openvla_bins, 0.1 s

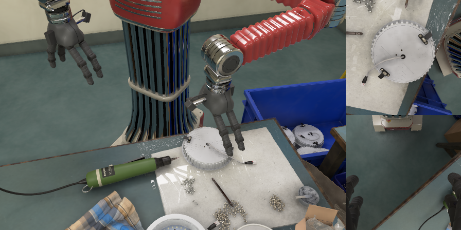R -276 -132 822, 1 70 71, 84 37 -38, 126, tips 18 -74 147, 18 74 147, -18 74 147, -18 -74 147. L 110 34 806, 1 70 71, -48 -62 62, 126, tips 18 101 127, 18 -102 129, -18 -102 129, -18 102 129. Camera 689, -1 -71 -71

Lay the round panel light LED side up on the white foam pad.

128 128 128 128 128 128 255 128 128 128 128 128 128 128 128 128 128 128 128 128 129 128 128 128 128 255 128 128 128 128 128 128 128 128 128 128 128 128
